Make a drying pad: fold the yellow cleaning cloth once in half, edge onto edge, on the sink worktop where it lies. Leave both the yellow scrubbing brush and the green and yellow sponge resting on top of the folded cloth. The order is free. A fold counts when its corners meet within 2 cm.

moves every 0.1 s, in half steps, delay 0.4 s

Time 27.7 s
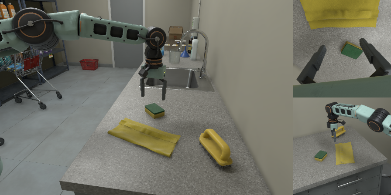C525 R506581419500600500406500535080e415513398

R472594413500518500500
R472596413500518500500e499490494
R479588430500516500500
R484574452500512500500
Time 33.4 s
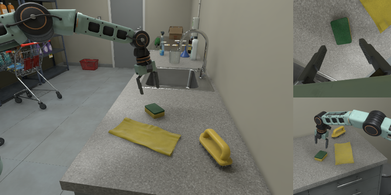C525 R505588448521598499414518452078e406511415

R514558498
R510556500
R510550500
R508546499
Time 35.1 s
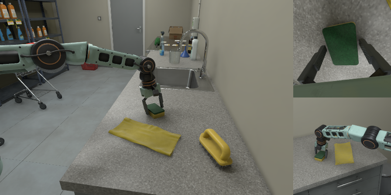C525 R510612447521598500416518449075e412536410

hold
R498496498
R493476493
R484452486
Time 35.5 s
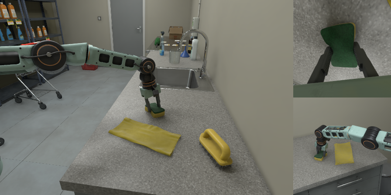C525 R510613447521598500416518449045e413537410

R470432474
R457426460
R444438440500498500500
R431456422
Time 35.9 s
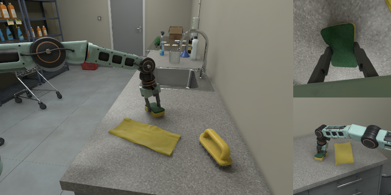C525 R509610446521598500416518449045e411530411

R418476401498498502500
R410490388498498502500
R412504392
R425514406
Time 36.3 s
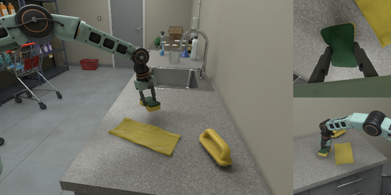C525 R501599437522598501417519448045e404504412

R445526430
R462534451
R477530471
R488518488
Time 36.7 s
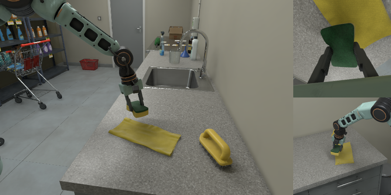C525 R485599417521598501417518447045e397485406

hold
R498500498500498500500
hold
hold
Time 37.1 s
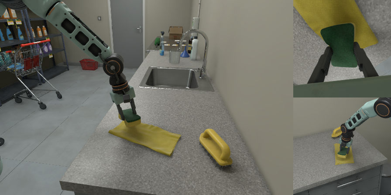C525 R481604412521598500417518447045e397483404

R500510500
R500522502
R500532500
R500534500
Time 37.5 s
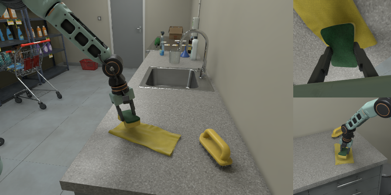C525 R481604412521598500417518447045e398483403

R500532500
R500528500500500500516
R500518500
R498506500500500500532
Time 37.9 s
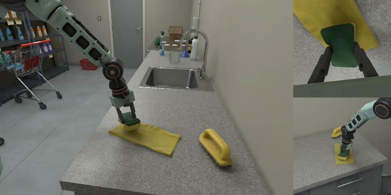C525 R481609412521598500417518447045e399486404

R496494501
R496490501
R496488499
R498488500
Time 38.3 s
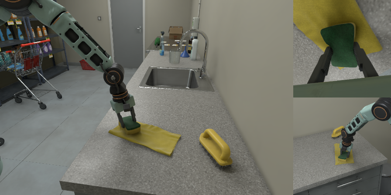C525 R481612412521598500417518447050e401488404

hold
hold
hold
hold
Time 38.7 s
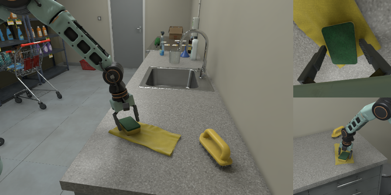C525 R481610412521598500417518447077e400487404

R494474499
R490446500
R486416498
R485402496
R498392490500502498500
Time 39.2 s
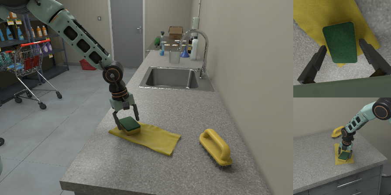C525 R480608412521598500417518447077e399486404

R515394481503502495487
R559416463513508480500
R604442441522514462476
R636468422529518451500
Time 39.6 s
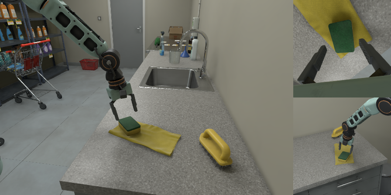C525 R479591412522598500417519447077e392476402

R647480417531520449468
R649488414531520451500
R649494414529518451500
R646500413527516453500
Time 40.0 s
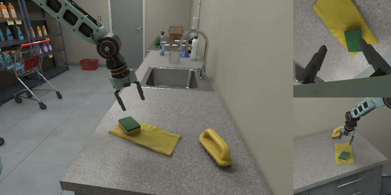C525 R493582404538592509419538455059e394471392

R644506411525516454500
R638508412526516458500
R629512417524516460500
R604508429519512467500
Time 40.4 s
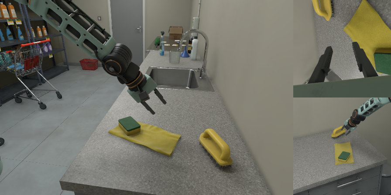C525 R519581389564575518430566473044e406479368

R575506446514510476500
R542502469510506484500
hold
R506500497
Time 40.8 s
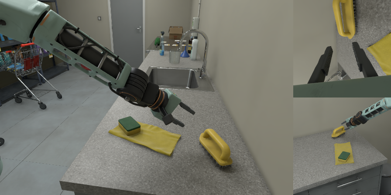C525 R541583376580556520445583488044e415500342

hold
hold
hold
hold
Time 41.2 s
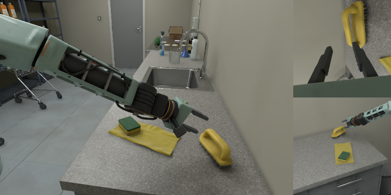C525 R547583372584550520451587493044e417508336

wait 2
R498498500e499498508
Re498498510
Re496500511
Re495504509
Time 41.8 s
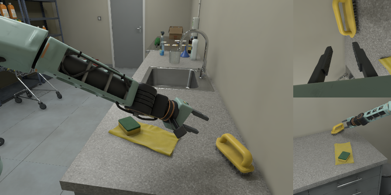C525 R547583372584550520451587493044e417508336

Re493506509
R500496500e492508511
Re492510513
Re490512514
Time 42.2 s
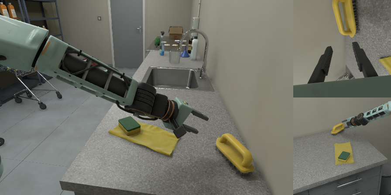C525 R547584372584550520451587493044e416508337

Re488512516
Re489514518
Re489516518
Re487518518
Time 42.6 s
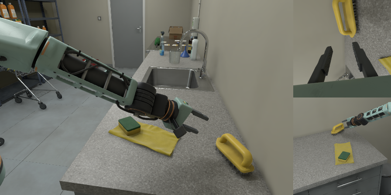C525 R547583372584550520451587493044e414510339

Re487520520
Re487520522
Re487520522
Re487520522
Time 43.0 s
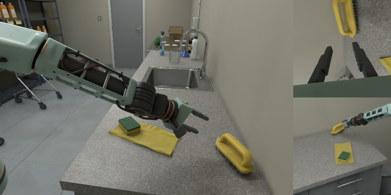C525 R547583372584550520451587493044e412513342

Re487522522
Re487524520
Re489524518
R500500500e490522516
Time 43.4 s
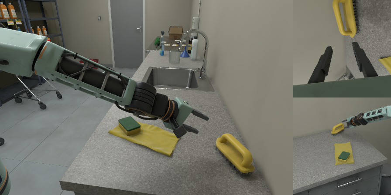C525 R547583372584550520451587493044e410516345

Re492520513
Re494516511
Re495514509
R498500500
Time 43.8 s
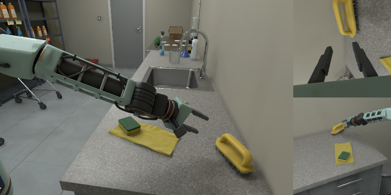C525 R547583372584550520451587493044e408520349

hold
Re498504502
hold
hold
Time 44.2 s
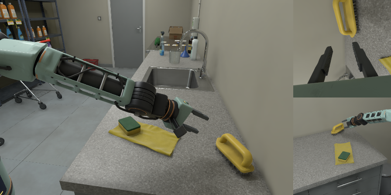C525 R547583372584550520451587493044e407523350

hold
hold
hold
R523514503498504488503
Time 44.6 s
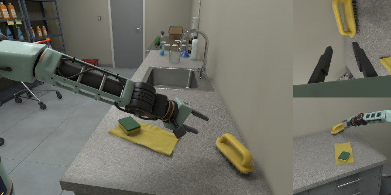C525 R547583372584550520451587493044e407523351

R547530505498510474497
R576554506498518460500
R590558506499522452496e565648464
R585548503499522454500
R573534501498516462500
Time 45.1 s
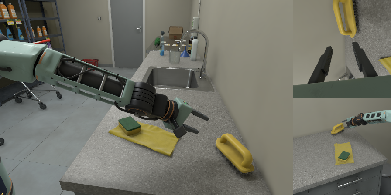C525 R550585372588545518456589493044e409527349

R557522499498510476500
R546516499
R543514503
R541510502
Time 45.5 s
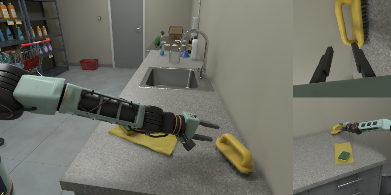C525 R563594373597524508477597496040e419551346

R537508502
R532510495500502500500
R524504498500502500484
R515496506500500498500
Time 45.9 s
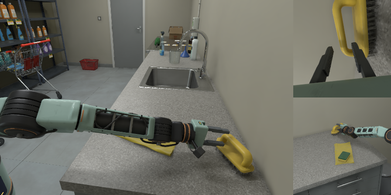C525 R573597373599516505484599496040e423565353

hold
hold
hold
hold
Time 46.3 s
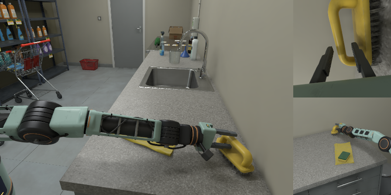C525 R578599372598517504483599496040e425578364

R500498500500500500485
R500498500
hold
hold
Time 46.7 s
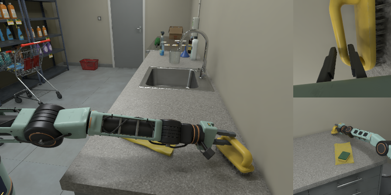C525 R578598374599516505484599496024e425579365

R498498500
hold
hold
hold
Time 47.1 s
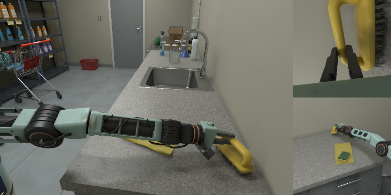C525 R578598374599516505484599496017e425579365

hold
hold
R494514485500502502500
R486510490e498460450
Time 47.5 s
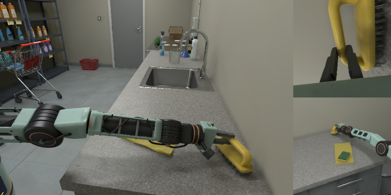C525 R578598374599516505484599496017e425579365

R480500499502500502500
R476498512502496502500
R470498513
R460498502
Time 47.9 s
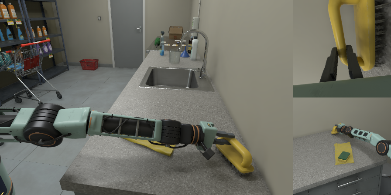C525 R577598372599516503485599496017e425576362

R451498497
R447498498
R453496499500500500515
R472498500500500500507
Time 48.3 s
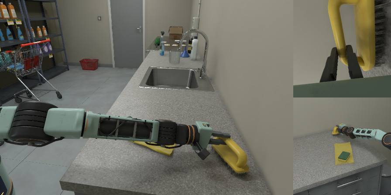C525 R572598373599516505484599496017e423567350

R488498500
hold
hold
hold
